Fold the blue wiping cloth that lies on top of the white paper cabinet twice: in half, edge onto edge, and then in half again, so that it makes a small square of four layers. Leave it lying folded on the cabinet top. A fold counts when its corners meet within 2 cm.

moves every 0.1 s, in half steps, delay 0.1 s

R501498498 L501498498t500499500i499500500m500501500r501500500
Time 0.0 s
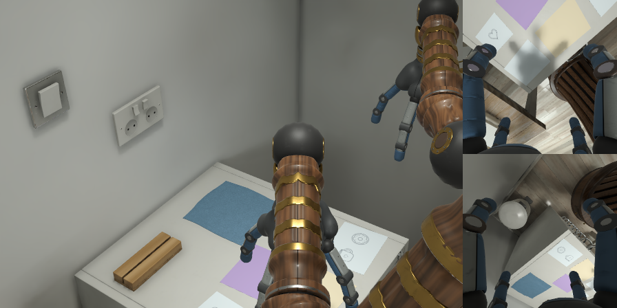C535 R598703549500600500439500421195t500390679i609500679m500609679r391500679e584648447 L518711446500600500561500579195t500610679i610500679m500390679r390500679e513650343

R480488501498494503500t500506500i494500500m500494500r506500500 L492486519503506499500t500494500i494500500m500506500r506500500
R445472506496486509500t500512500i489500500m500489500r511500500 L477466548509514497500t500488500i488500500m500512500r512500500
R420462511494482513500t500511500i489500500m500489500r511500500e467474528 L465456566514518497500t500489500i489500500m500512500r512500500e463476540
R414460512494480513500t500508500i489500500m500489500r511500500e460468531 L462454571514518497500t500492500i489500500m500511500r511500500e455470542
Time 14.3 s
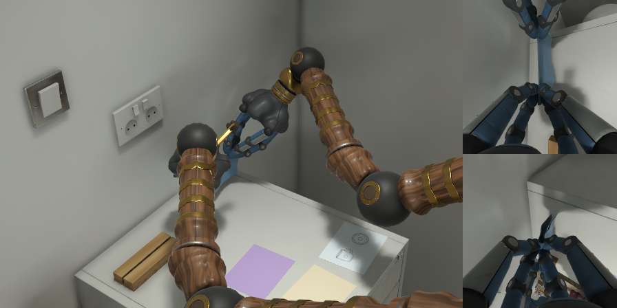C535 R491729576435575488525507404000t500490677i513503677m501507682r488496681e566701487 L471729549495577564600504502001t500510683i512498682m502489678r490502679e485685400

hold
hold
hold
hold
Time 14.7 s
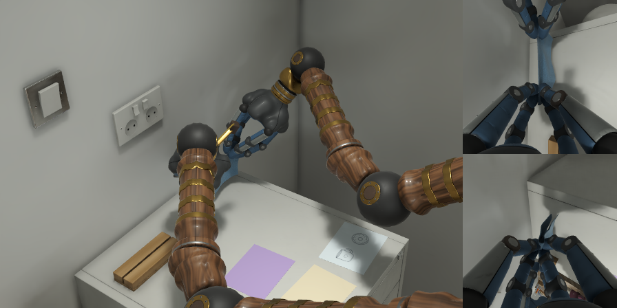C535 R491729576435575488525507404000t500490677i513503677m501507682r488496681e566701486 L471729549495577564600504502001t500510683i512498682m502489678r490502679e485685400

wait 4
R522510496509502511500e533544491 L506510480507500512500
R539520488516502518500e566584474 L520522467514500519500
R555524477512502515500e576588474 L535524459512498515500
R559518470506502509500e574574483 L541518453
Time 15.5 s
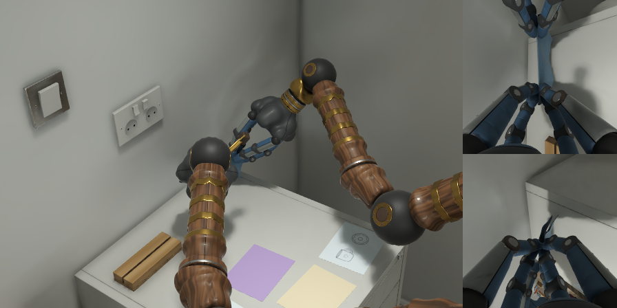C535 R495732574429570494524516404000t500490677i513503677m501508682r488496681e572710483 L475732546489572569599512502001t500511684i512498682m502490678r490503679e486690395

R563520468e577566487 L544520450501498503500
R563520468e578558492 L544520450
R563520468e579552493 L545520451
R560520468e579548493 L543520452
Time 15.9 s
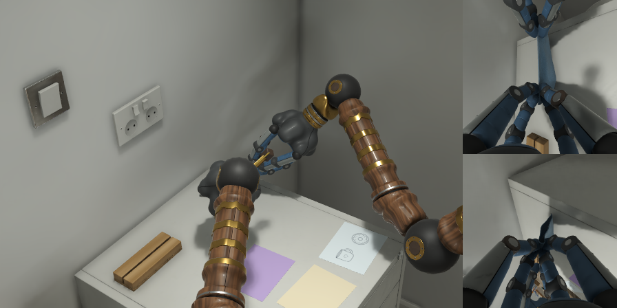C535 R508737564428569495524518405000t500490677i513503677m501508682r488496681e594729477 L488737536488570570599515503001t500511684i512499682m502490678r490503679e489702384

R559522470e572540491 L541522453498500499500
R556526470498500499500 L540524455
R552526473497500498500 L536526457497498498500
R547526477496502495500 L531526461495498497500
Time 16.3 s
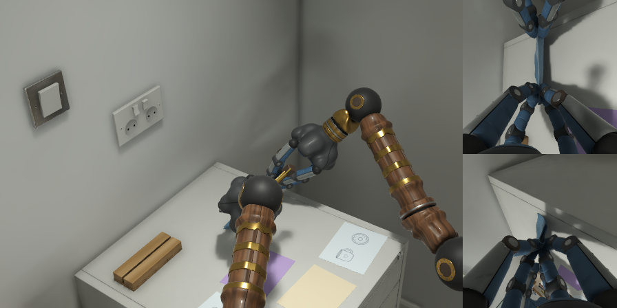C535 R517742557428569494524517404000t500490677i513503677m501508682r488496681e605735474 L497741529488571570599514502001t500511684i512498682m502490678r490503679e492708378

R545524480 L528526466e513520477
R541522482 L525522466e511518476
R536516486 L520516470
R531512490 L515510474
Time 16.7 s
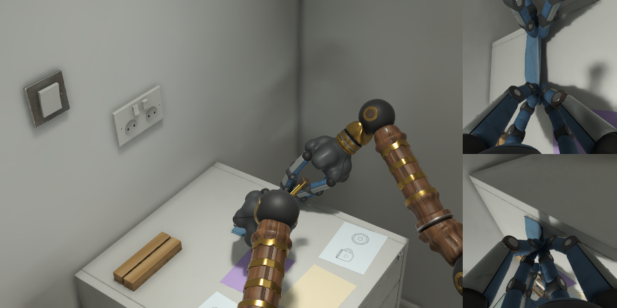C535 R525747551429570493524515404000t500490677i513503677m501508682r488496681e613739469 L505747523489572569599512502001t500511684i512498682m502490678r490503679e496714374

R521504497 L505504482
L496500488
hold
hold
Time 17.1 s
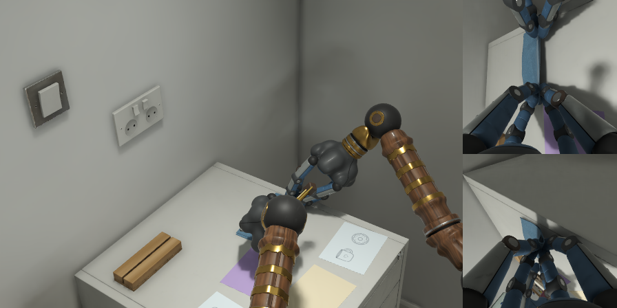C535 R527749549429570493524515404000t500490677i513503677m501508682r488496681e616741467 L507748522489572569599512502001t500511684i512498682m502490678r490503679e498716372

R512492508i471497480m499460473r536504473 L492496487498498499500t500468480i463502473
R514488507t500506493i485497488m499475484r521504483 L491492484t500478486i477502484m498520486r521497484
R515488506t500487500i512497499m500507496r489504497 L493490486t500502495i500501494m498497496r498497495
R514490505t500471503i530497503m500536497r469504498 L493490486t500512495i516501498m497480502r482497500
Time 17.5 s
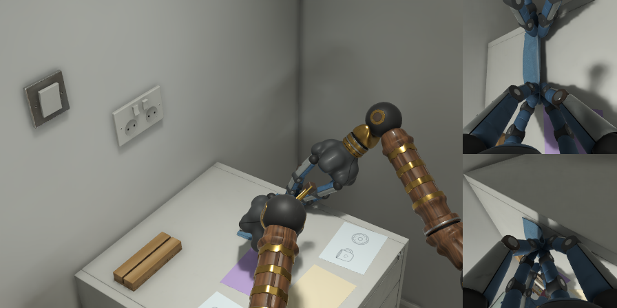C535 R528748549429570493525515404000t500490676i513503676m500509683r487497680e616741467 L507748521490572568599512502002t500512684i513499682m503490677r490503678e498716372

R511490505t500464505i531497504m500539495 L495490487t500518497i519500499m497478503r478496502
R505490496t500476501i525499502r473501500 L504492493t500520499i519501500m498480503r479498503
R506494495t500490499i518500501m500515499r487500500 L505494496t500509499i508500500m500492501r491500501
R506496495i517501502m500505501r495500500 L506494495t500502499m500499500r498500500
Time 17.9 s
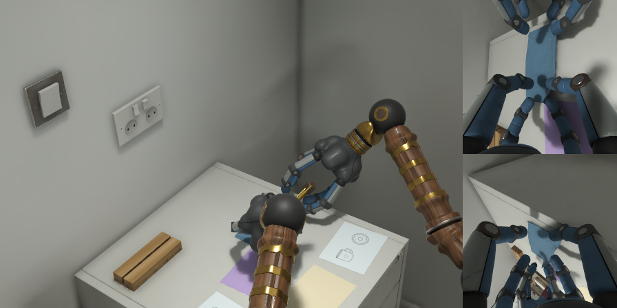C535 R530746550429570494524516404071t500454679i538499677m500545678r456500678e616741467 L507746519489572568599512503043t500531679i531500679m500469679r469500679e498716371

R508496496i516501503m500501501 L506494495t500499500
R509496494i514502502 L509494494i499500500r501500500
R508496491t500500501i511502502 L510492492500498500500
R511496491i510503502 L510490492e496496499
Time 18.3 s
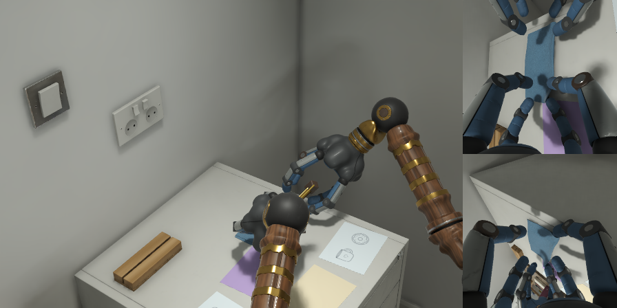C535 R531744549429571494523516404074t500453678i548499678m500547679r453500679e617741467 L508745518489573568599512503042t500531679i531500679m500469679r469500679e498716370

R513490487 L511486491500500500500
R515484486i506503502 L513482487
R517472485i503502502 L516470487
R515458486498500499500i495500500 L513458485
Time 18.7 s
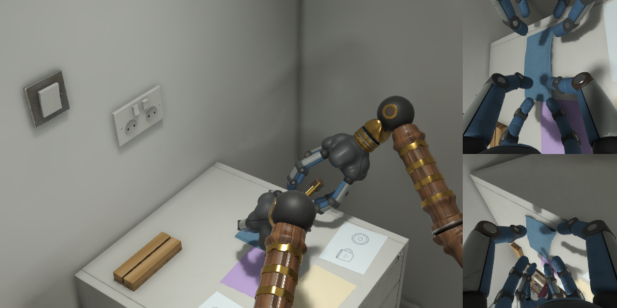C535 R534742547429571494523515404074t500453679i555501680m500547679r453500679e619742466 L511742516489573568599512504042t500531679i531500679m500469679r469500679e498716370

R497450483496500495500i492499499 L491448470496500495500e476478493
R474452482495500489500i492498499 L464446456495500489500e464472478
R457472488501506481500 L446456451501502484500e475486454
R450494495508512474500 L438474453507504478500e492502437
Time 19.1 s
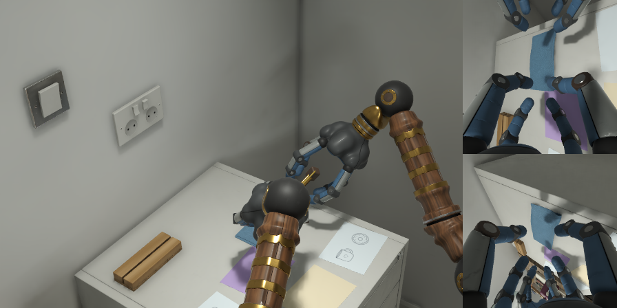C535 R532733544433574493523512403074t500453679i548500679m500547679r453500679e613740469 L507731509492574567600507504042t500531679i531500679m500469679r469500679e494713367

R449502497515514471500 L437482455511504473500e500508432
R450502500516514470500 L437482455512504475500e502508436
R450504500516514470500 L438482456512504475500e502506443
R450504500516514470500 L437482457512504475500e504504452
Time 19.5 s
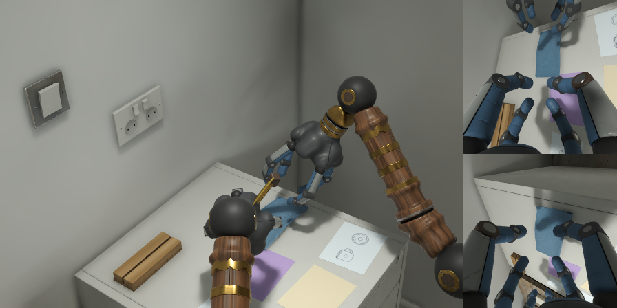C535 R521734544451587507516517403074t500453679i547500679m500547679r453500679e603736470 L494727500508568573599488500042t500531679i531500679m500469679r469500679e493715352

R450506500515516471500 L437484457512504475500e506502458
R452504499514514473500 L442484461511502476500e505502467
R471502500510508482500 L466490475507502486500
L488494492
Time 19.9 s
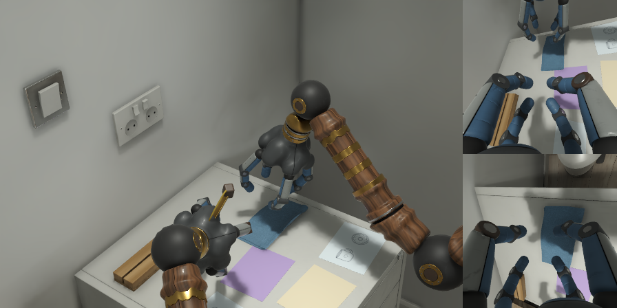C535 R511735545472594520511524403074t500453679i547500679m500547679r453500679e592730471 L481723491521559578595470497042t500531679i531500679m500469679r469500679e495716342

hold
R504498501 L506498502
hold
hold
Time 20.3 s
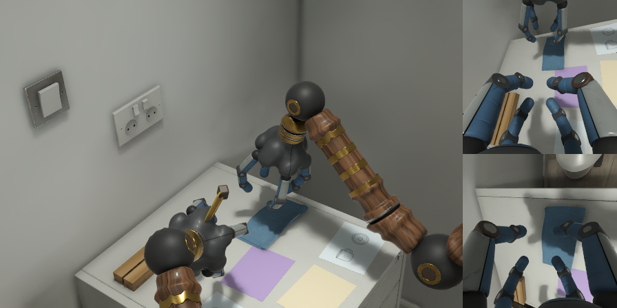C535 R511735545473594521510524404074t500453679i547500679m500547679r453500679e591729471 L480723491522559578595470496042t500531679i531500679m500469679r469500679e495716342

hold
R503496499 L503500502
hold
R502498501 L504498501
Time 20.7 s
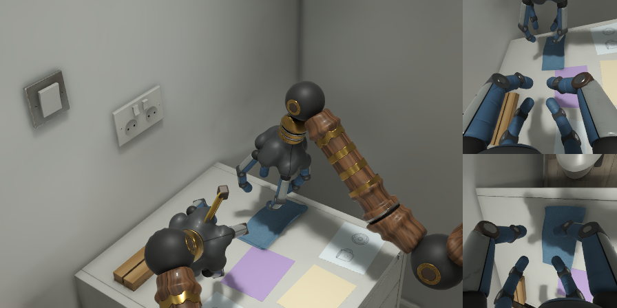C535 R511735545473594521510524404074t500453679i547500679m500547679r453500679e591729471 L480723491522559578595470496042t500531679i531500679m500469679r469500679e495716342

hold
hold
R497518491500502500500
R489540480500504500500
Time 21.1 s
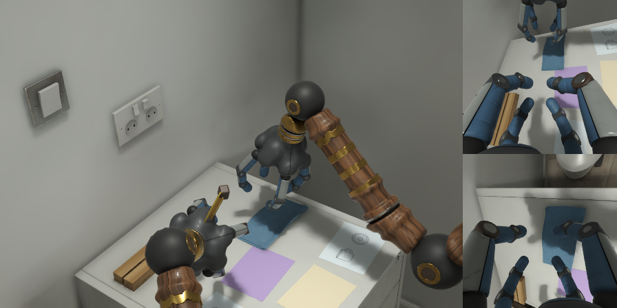C535 R510736545473594521510524404074t500453679i547500679m500547679r453500679e591729471 L481723491522559578595470496042t500531679i531500679m500469679r469500679e495716342

R486548478500504500500
R486544481502504501500
R493536488
R501526496
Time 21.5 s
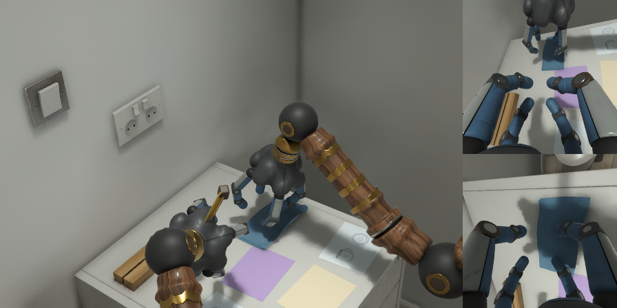C535 R507746541474594522507525403074t500453679i547500679m500547679r453500679e594732467 L481723491522559578595470496042t500531679i531500679m500469679r469500679e495716342

R503520499
R503514499e497500493
R502508501
R500508500i502501500
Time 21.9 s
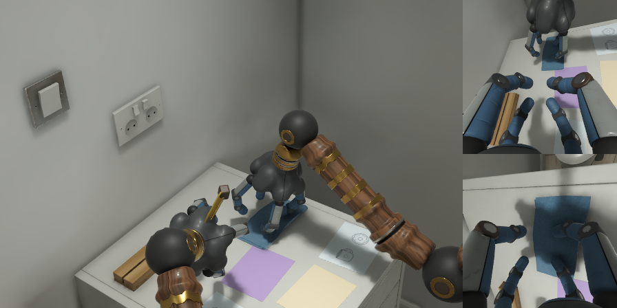C535 R507749540473594522507525403072t500453679i545499679m499545678r453500679e596733466 L481723491522559578595470496042t500531679i531500679m500469679r469500679e495716342

Ri502502500
hold
Rt500504499i500502501m501500501r502500500
R504508501t500506500i497502501m501498501r505500500
R506510499m501498501
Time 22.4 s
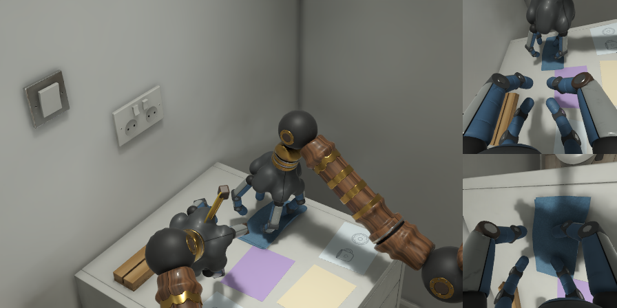C535 R507749540474594522507525403068t500456679i544499678m499544678r454500679e595733466 L481723491522559578595470496042t500531679i531500679m500469679r469500679e495716342

R506510499t500505500i497501501m501498501r505500500
R506508499t500506499i498501501m501498501r505500500
R506508499t500505500i498502502m501499502
R505508496t500505500i498502501m502499501r505500500
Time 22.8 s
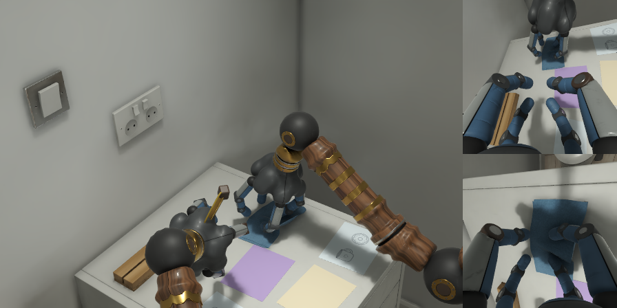C535 R508750540474594522507525403053t500464679i536498677m498537677r461500679e596734465 L481723491522559578595470496042t500531679i531500679m500469679r469500679e495716342

R505508496t500504500i498502501m502499501r505500500
R507510497t500505500i498502501m502499501r505500500
Rt500505500i498502502m502499502r505500500
R507508497t500505500i499502502m502500502r505500500
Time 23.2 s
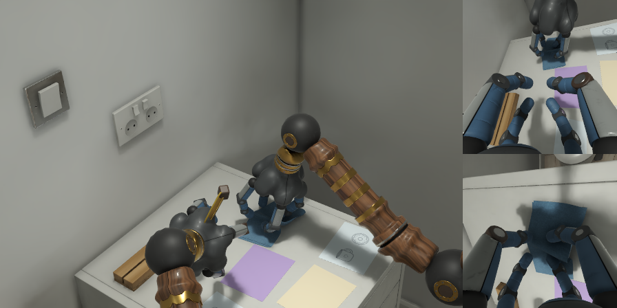C535 R508750539473594522507525403044t500469679i531498677m498532677r466500679e597734465 L481723491522559578595470496042t500531679i531500679m500469679r469500679e495716342

R507508497t500505500i499502502m502500502r505500500
R507508497t500505500i498502502m502499502r505500500
R507508497t500505500i499502502m502499502r505500500
R507510497t500505500i498502502m502499502r505500500
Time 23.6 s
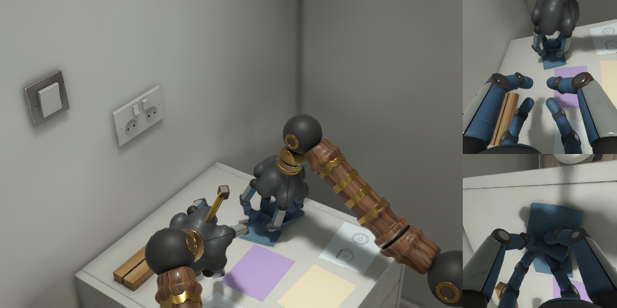C535 R509751539473594522507525403033t500475679i525498677m498527677r472500679e598735464 L481723491522559578595470496042t500531679i531500679m500469679r469500679e495716342

R507510497t500505500i498502501m502499502r505500500
Rt500505500i498502502m503499502r505500500
R506508499t500505500i499502502m503499502r505500500
R507508497t500505500i499502502m502500502r506500500
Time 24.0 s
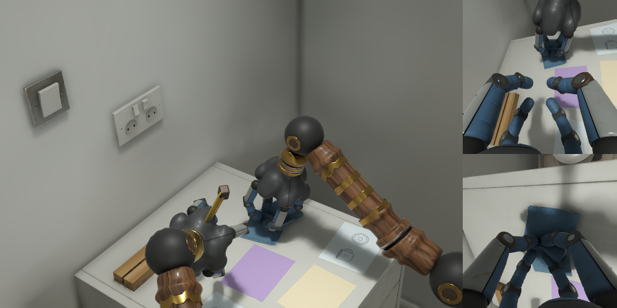C535 R510751538473594522507525403019t500482679i518498677m498520677r478500679e599735464 L481723491522559578595470496042t500531679i531500679m500469679r469500679e495716342

R507508497t500505500i498502502m502500502r506500500
R507508497t500505500i499502502m502500503r506500500
R507508497t500505500i498502502m503500503r506500500
R507510497t500506499i498503501m503499502r507499499
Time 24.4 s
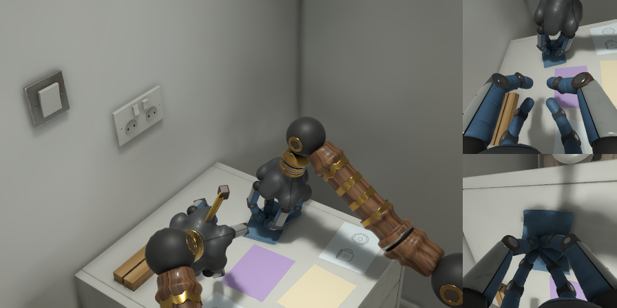C535 R511751537473594522507525403010t500487680i514497677m497517677r483501680e600736463 L481723491522559578595470496042t500531679i531500679m500469679r469500679e495716342

R507510497498500499500t500507499i497503501m503498502r508499499
R507508497t500508498i497503501m503498501r509499498
R506506499t500509499i497502501m503498502r505499498
R504506501t500511498i495502500m503496501r505499497
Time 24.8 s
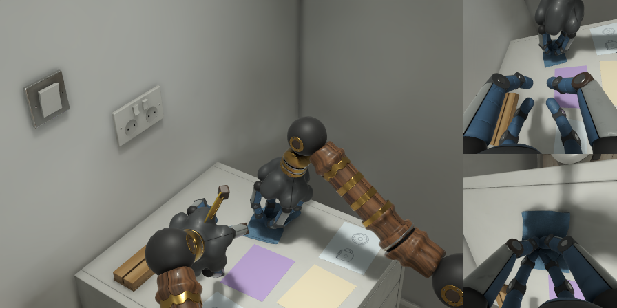C535 R511751537473594522507525403006t500488682i511498679m497514678r485501682e600736463 L481723491522559578595470496042t500531679i531500679m500469679r469500679e495716342

Rt500509498i494502501m503495500
Rt500506496i492502501m503498499
Rt500506495i491501499
Rt500519491i484501489m504483491r518499490
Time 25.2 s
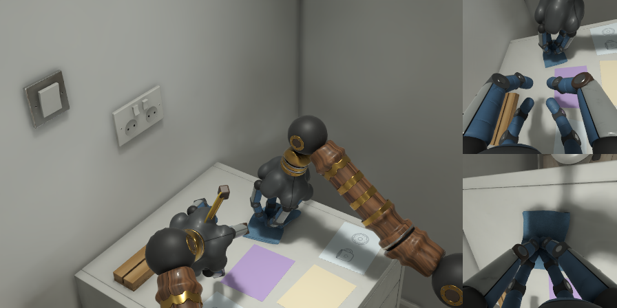C535 R511750537473594522507525403008t500488684i509499683m496515681r485501681e600736463 L481723491522559578595470496042t500531679i531500679m500469679r469500679e495716342

Rt500529485i473502478m504471482r530500481
R503512499t500536479i464502469m504462473r538499472
Rt500535479i464501471
hold
R503500499
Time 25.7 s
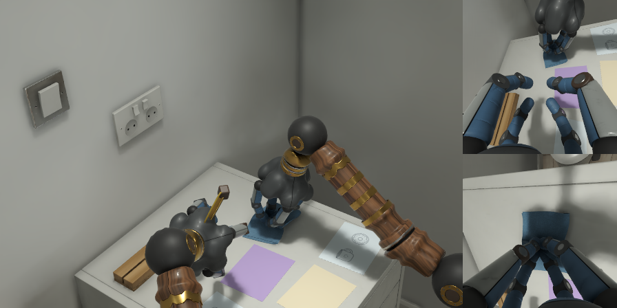C535 R512751537473594522507525403003t500490684i509499681m496513680r487503680e600736463 L481723491522559578595470496042t500531679i531500679m500469679r469500679e495716342

R503482499
R503462499498500503500
R503450499493500507500t500529484i469501478m503470480r530497480
R503456499491500506500t500522488i478501485m503478487r522497486
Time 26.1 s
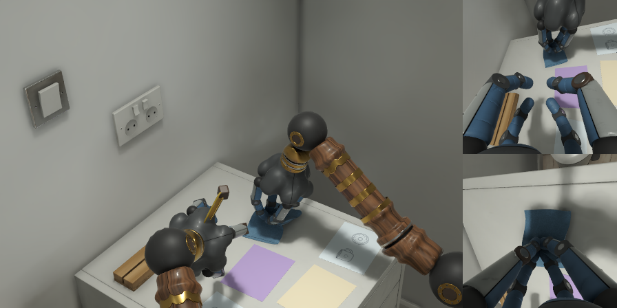C535 R511747537473594521507524403003t500490683i509499681m497513680r488503680e599735464 L480723491522559578595470496042t500531679i531500679m500469679r469500679e495716342

R502478501495500504500t500520490i480501488m503480489r520497489
hold
R501498498
R501498498r520497488
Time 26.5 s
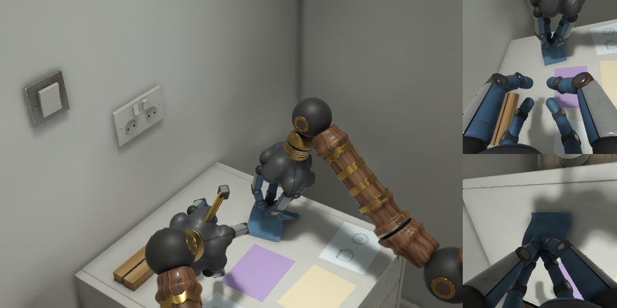C535 R511742537470594518506520402004t500490684i510500681m497514680r487503681e597734466 L481723491522559578595470496042t500531679i531500679m500469679r469500679e495716342

R501488498496500502500
R498468496487500508500
R492454490481500514500
R488454482480500515500
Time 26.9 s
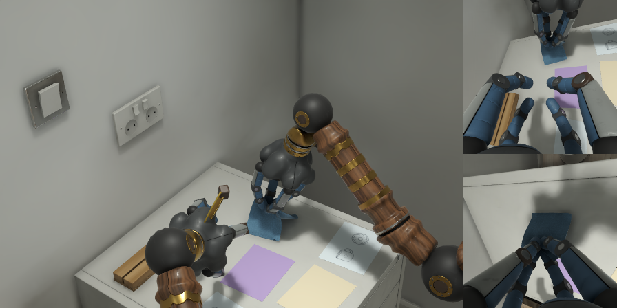C535 R511738536467593514505516402004t500490684i510499681m497513680r487503681e595733467 L481723491522559578595470496042t500531679i531500679m500469679r469500679e495716342

R481458475479500517500
R473466465479500517500e477488491
R465480455478500519500
R460494449474500521500
